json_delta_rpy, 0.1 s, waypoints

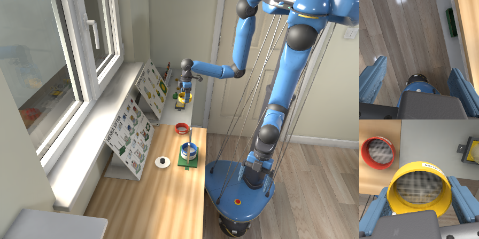R 375 -268 194, 1 0 -100, -11 -99 0, 83. L 350 491 241, 22 22 -95, 65 -76 -3, 94. Base. Camera 880 1025 1076, -27 -74 -61, -95 32 4

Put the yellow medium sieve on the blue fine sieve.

{"right": {"position": {"x": 0.2, "y": -0.8, "z": 0.4}, "rotation": {"roll": 0.0, "pitch": 0.3, "yaw": -0.4}, "grip": 0.77}, "left": {"position": {"x": 1.9, "y": 0.0, "z": -0.8}, "rotation": {"roll": 0.0, "pitch": 0.5, "yaw": 0.0}}, "base": {"forward": 30.9, "left": 32.9, "turn_left": 1.4}}
